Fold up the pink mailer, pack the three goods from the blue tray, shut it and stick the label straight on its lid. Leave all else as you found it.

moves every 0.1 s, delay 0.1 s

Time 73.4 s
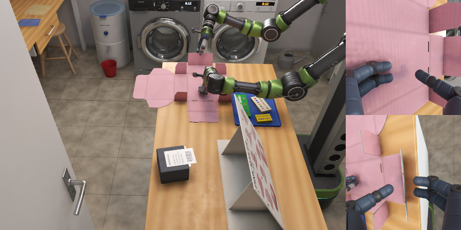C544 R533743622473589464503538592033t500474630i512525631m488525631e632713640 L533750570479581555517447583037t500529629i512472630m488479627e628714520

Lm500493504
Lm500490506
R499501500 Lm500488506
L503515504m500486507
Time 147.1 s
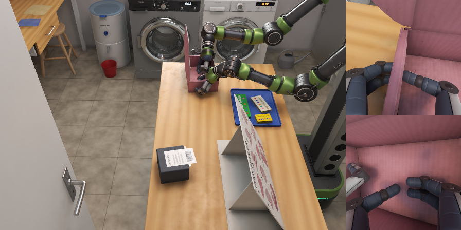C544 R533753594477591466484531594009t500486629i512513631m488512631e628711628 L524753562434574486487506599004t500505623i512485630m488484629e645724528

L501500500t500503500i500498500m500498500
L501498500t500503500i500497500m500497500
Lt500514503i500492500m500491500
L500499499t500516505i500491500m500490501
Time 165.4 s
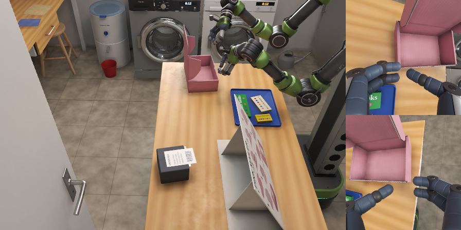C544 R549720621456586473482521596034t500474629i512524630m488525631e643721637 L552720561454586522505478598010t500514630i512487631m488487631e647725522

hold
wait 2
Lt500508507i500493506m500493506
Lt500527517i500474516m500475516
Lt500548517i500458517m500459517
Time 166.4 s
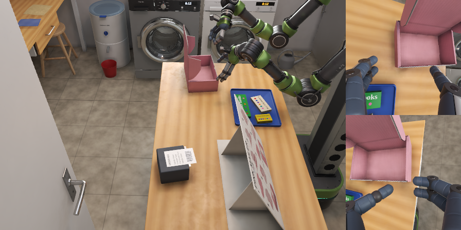C544 R549720621456586473482521596034t500474629i512524630m488525631e643721637 L552720561454586522505478598118t500569647i512434649m488434649e647725522

Lm500494498
Ri500501500 Li500496499
Rt500490506i500510506m500510506
Rt500465512i500535512m500535512
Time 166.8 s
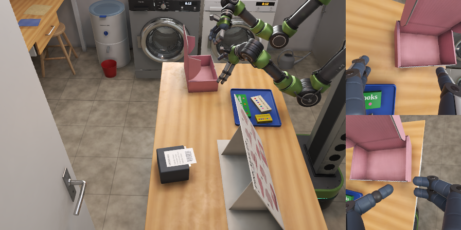C544 R549720621456586473482521596034t500474630i512525631m488525631e643721637 L552720561454586522505478598126t500575646i512426647m488427647e647725522

Rt500440505i500562505m500561505
Rt500435491i500565492m500564492
Ri500543487m500543487
Rm500519490
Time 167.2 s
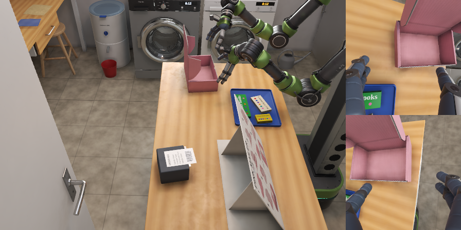C544 R549720621456586473482521596126t500410635i512589637m488589637e643721637 L552720561454586522505478598126t500575646i512426647m488427647e647725522

Rt500493495i500508495m500508495
Rm500504497
R501500495500500499500t500505503i500497502m500496502 L498499497500499500500
R502504471502501495500i500495503 L484499482499496496500
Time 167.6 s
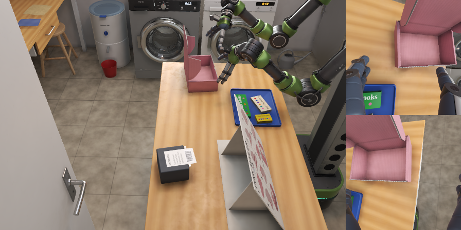C544 R549720621456586473482521596126t500397627i512602629m488601629e643721637 L552720561454586522505478598126t500575646i512426647m488427647e647725522

R504509443504501490500i500495503 L468499464497492491500
R507511422506502487500t500502501m500498501 L457498450496489487500
R510511415507502486500i500499501m500501500 L455498442496487486500
R515510414507503488500 L458496439496487486500
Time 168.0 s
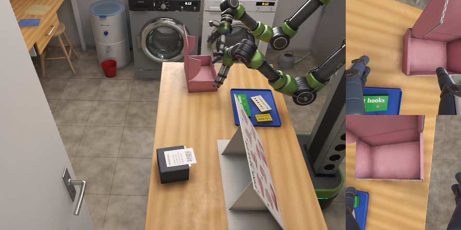C544 R550723602466591478486518597126t500405632i512596633m488594633e641720627 L541720549462591515494482598126t500575646i512426647m488427647e634719519

R520508416507503489500i500499500 L462494438496487486500
R526507418507504491500 L468491437497487486500
R530505419506503492500 L473487435497487486500
R534505420506504493500 L478484433497486485500
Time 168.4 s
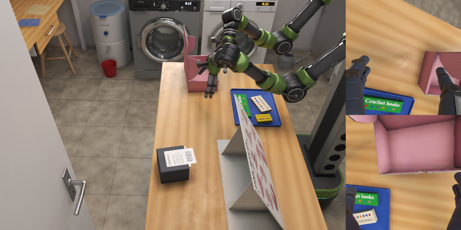C544 R557727573478597488493511599126t500405632i512594633m488596633e641719613 L528719527477597506476488596126t500575646i512426647m488426647e619707511

R537504422506503494500 L482481432497486485500
R541503424506504495500 L486478432498487486500
R544505428505504496500 L491477436498488487500
R540520440504503497500 L496483455499491491500
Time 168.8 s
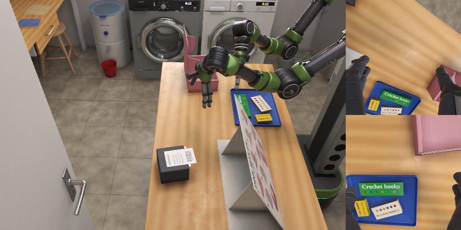C544 R572729543486599497498502600126t500405632i512594634m488596633e644717600 L521712500496600501458497591126t500575646i512426647m488426647e608693500

R532534455502502498500 L499490478499495495500
R520532475501501498500
R510518490
hold
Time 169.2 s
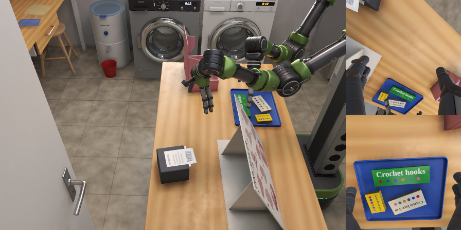C544 R580738531488599500500500600126t500405632i512594634m488596633e649719597 L521709494501600501454500589126t500575646i512426647m488426647e606688497

hold
hold
R501499500
hold
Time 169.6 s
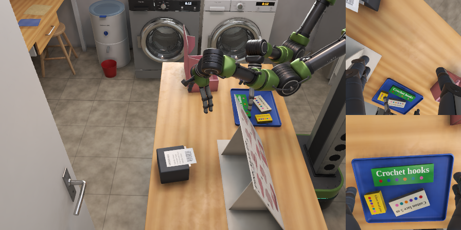C544 R580739530488599500500500600126t500405632i512594634m488596633e649719597 L521710494501600500454500589126t500575646i512426647m488426647e606688497

hold
R500499503 L502498503
hold
R501499502
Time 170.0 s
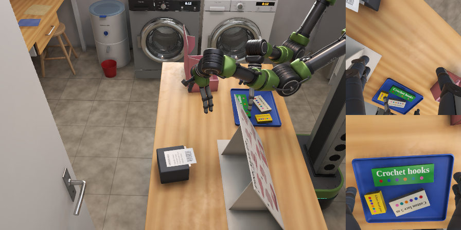C544 R580739531488599500500500600126t500405632i512594634m488596633e649719597 L521709495501600500454500589126t500575646i512426647m488426647e606689498

hold
L501499501
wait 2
R501512501
R502524501
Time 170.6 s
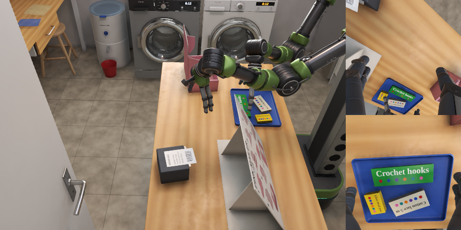C544 R580739531488599500500500600126t500405632i512594634m488596633e649719597 L521709495501600500454500589126t500575646i512426647m488426647e606689498

R502531501
R502528501
R502523501
R502517501
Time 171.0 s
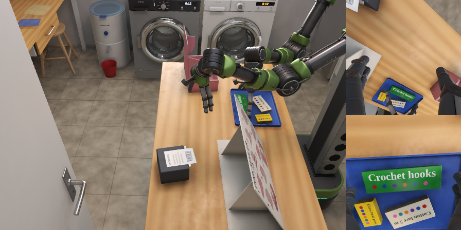C544 R580749531488599500500500600126t500405632i512594634m488596633e652721599 L521709495501600500454500589126t500575646i512426647m488426647e606689498

R502510501
R501504501
hold
hold
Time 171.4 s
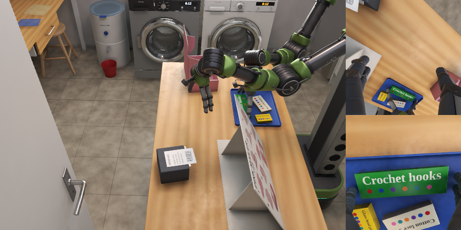C544 R580752531488599500500500600126t500405632i512594634m488596633e653721599 L521709495501600500454500589126t500575646i512426647m488426647e606689498

hold
Rt500506504i500494504m500493504
Rm500489507
Rt500506505
Rt500499499i500495504m500496502
Rt500499500i500500501m500499501
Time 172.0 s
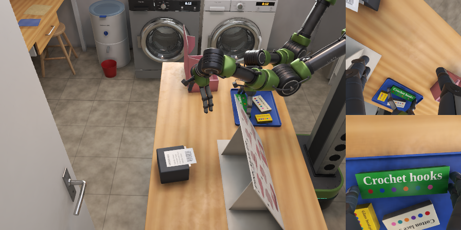C544 R580752531488599500500500600126t500410636i512589637m488588638e653721599 L521709495501600500454500589126t500575646i512426647m488426647e606689498

Rt500508504i500494503m500492504
Rt500518509i500487505m500485507
Rt500524510i500482507m500480508
Rt500521509i500485506
Rt500523510i500483507m500479508
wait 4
R500485502 Lt500492500i500508500m500508500
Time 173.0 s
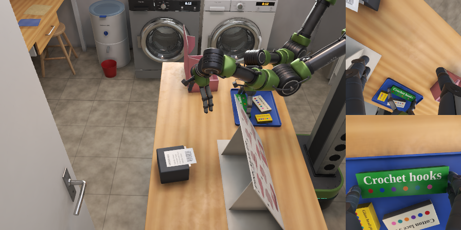C544 R580752531488599499500501600126t500412637i512585639m488585640e653721599 L521709495501600500454500589126t500575646i512426647m488426647e606689498

R499468504 Lt500488500i500512500m500512500
R492447510 Lt500489500i500511500m500511500
R486439520 Lt500490499i500510499m500511499
R473447534500499500500 Lt500489500i500510500m500511500
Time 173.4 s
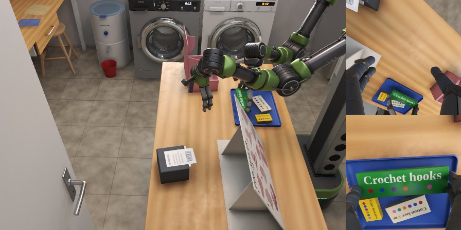C544 R578738534488599500500501600126t500412637i512585639m488585640e648719598 L521709495501600500454500589105t500562646i512440647m488440647e606689498

R463465548500498500500 Lt500489500i500511500m500511500
R456482557 Lt500489500i500511500m500512500
R452492561500498500500 Lt500489500i500511500m500512500
R451497563501497500500 Lt500489500i500511500m500512500
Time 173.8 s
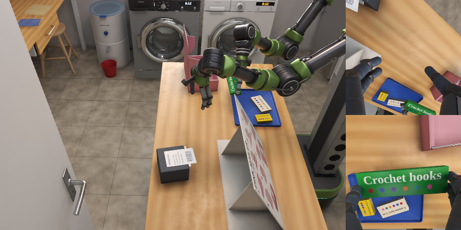C544 R564729551488599499498501600126t500412637i512585639m488585640e638715603 L521710495501600500454500589078t500548646i512453647m488454647e606689498

R451499563 Lt500498500i500502500m500502500
R451499563500498500500 Lt500490498i500508499m500508499
R452500563500498500500 Lt500499500i500501500m500501500
R452503562500498501500 Lt500489499i500508499m500509499
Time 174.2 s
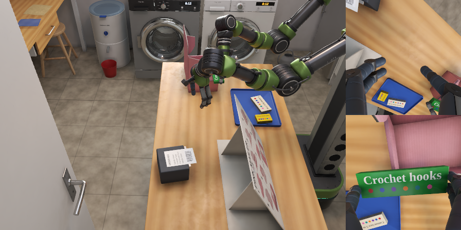C544 R546729573489599499495501600126t500412637i512585639m488585640e628709611 L521709495500600500454500589061t500539645i512460646m488462646e606689498

R455510558500498501500 Lt500500501i500502500m500500501
R467526543500498501500
R482541526t500522509i500482507 Lt500503500m500497500
R494550511
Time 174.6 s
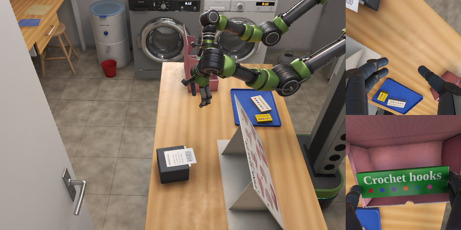C544 R533737589489599498493501600126t500412637i512585639m488585640e621704618 L521710495501600500454500589059t500539646i512463646m488463647e606689498

R500548503
R501538501
R501527500
R501515500
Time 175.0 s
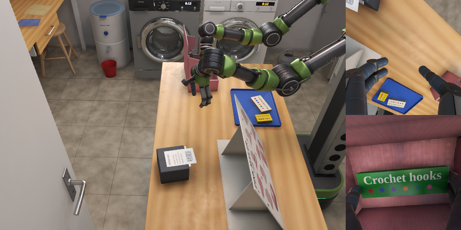C544 R533751590488599499493500600126t500412637i512585639m488585640e623707619 L521709495501600500454500589060t500539645i512463646m488462646e606689498

hold
R502501501
hold
hold
hold
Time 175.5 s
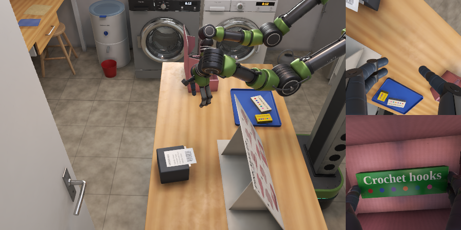C544 R532752589488599499493500600126t500412636i512584639m488585640e624707619 L521709495501600500454500589060t500539645i512463646m488462646e606689498

R501499501
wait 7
Rt500520509m500480508
Rt500509505i500492504m500491504
Rt500499500i500501500m500501500
Rt500498499i500502499m500502499
Rt500498498i500503498m500503498
Ri500502498
hold
Ri500503498m500503497
Ri500504498m500504497
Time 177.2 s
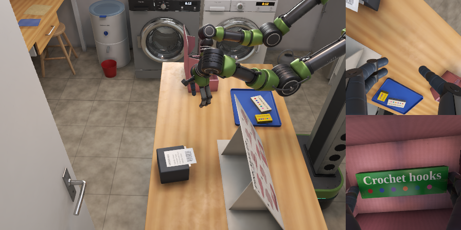C544 R532752590488599499493500600126t500408634i512588637m488588637e624707619 L521709495501600500454500589060t500539645i512463646m488462646e606689498

Rt500499500i500504498
Ri500503498
Rt500499499
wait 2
R502474500t500505504i500495504m500495504
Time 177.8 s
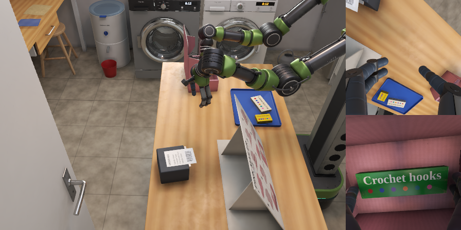C544 R532752590488599499493500600126t500408634i512592635m488592635e624707619 L521709495501600500454500589060t500539645i512463646m488462646e606689498

R503449499t500511508i500488508m500488508
R508433492500499500500i500487508m500488508
R515436483t500510507i500488508m500488508
R527454467501497500500t500509506i500489506m500489506
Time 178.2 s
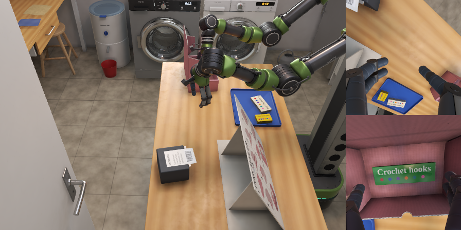C544 R535731586487599499492500600126t500420642i512579644m488579644e622705617 L521709495501600500454500589060t500539645i512463646m488462646e606689498

R538474453501495499500t500510504i500490504m500490504
R547489444501494499500t500503501i500498501m500497501
R551495443501494500500t500513504i500489503m500489503
R555499445500495500500t500504501i500496501m500497501
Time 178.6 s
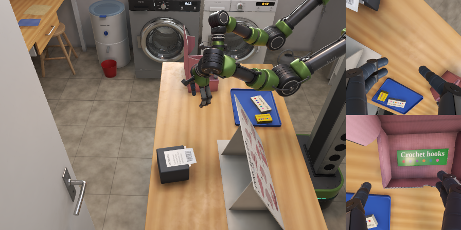C544 R549727569488599499486499599126t500427646i512572646m488571647e628709609 L521710495501600500454500589060t500539645i512463646m488462646e606689498

R558500448500495500500t500511504i500490503m500492503
R562499452500494499500t500500499i500500499m500500499
R564499456500494499500t500496498i500503498m500503498
R567499460499494499500i500505498
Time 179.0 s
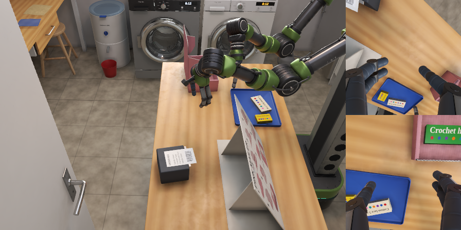C544 R569727552488599499480498598117t500433647i512567647m488567648e639715603 L521709495501600500454500589060t500539645i512463646m488462646e606689498

R569499464499495500500
R571499468499495500500m500501500
R570502472499495499500
R561517479499495499500
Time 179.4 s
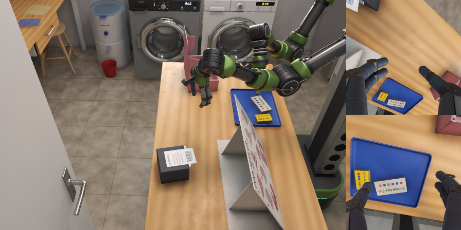C544 R593727539488599497474499596124t500429645i512570646m488570647e652721600 L521709495501600500454500589060t500539645i512463646m488462646e606689498

R547532485499496499500
R528530492
hold
hold
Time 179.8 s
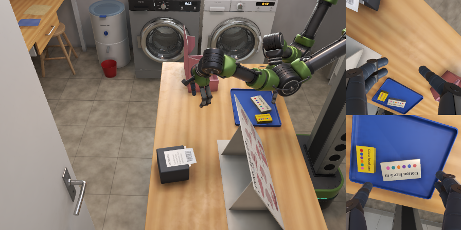C544 R605736535488599497470500595124t500429645i512570646m488570647e661726603 L521709495501600500454500589060t500539645i512463646m488462646e606689498

hold
hold
hold
R502512500
R501524500
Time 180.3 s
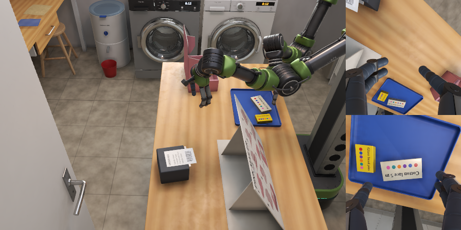C544 R605736535489599496470500595124t500429645i512570646m488570647e662726603 L521709495501600500454500589060t500539645i512463646m488462646e606689498

R501531500500499500500
R501529500
R501523500
R502518500
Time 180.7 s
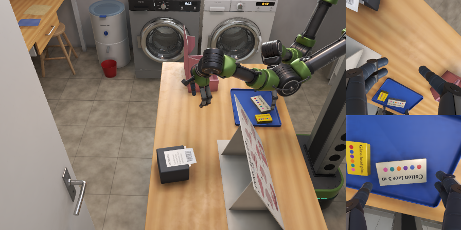C544 R605746535489599496470500595124t500429645i512570646m488570647e665727606 L521709495501600500454500589060t500539645i512463646m488462646e606689498

R501510500
R501504501
hold
hold
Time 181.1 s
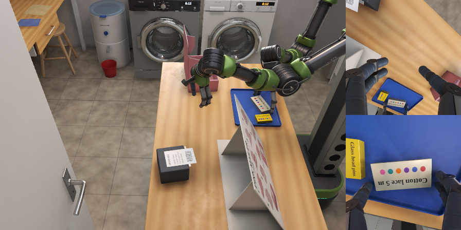C544 R605750534489599496469500595124t500429645i512570646m488570647e666728607 L521709495501600500454500589060t500539645i512463646m488462646e606689498

hold
Rt500509500i500494500m500492500
Rt500510500m500490500
Rt500505500i500495500m500496500
Rt500504500i500495500m500496500
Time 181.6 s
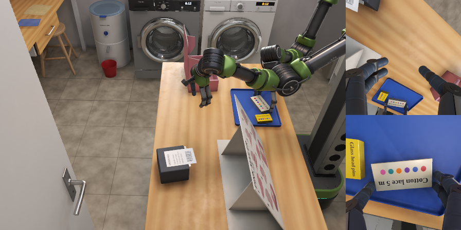C544 R605750534489599496469500595109t500437645i512564647m488562647e666728607 L521709495501600500454500589060t500539645i512463646m488462646e606689498

Rt500505501i500496501
Rt500515502i500489502m500488502
Rt500524502i500483503m500482502
Rt500522501i500484502
Rt500520501
Rt500517501i500486501m500485501
Rt500514501i500488501m500487501
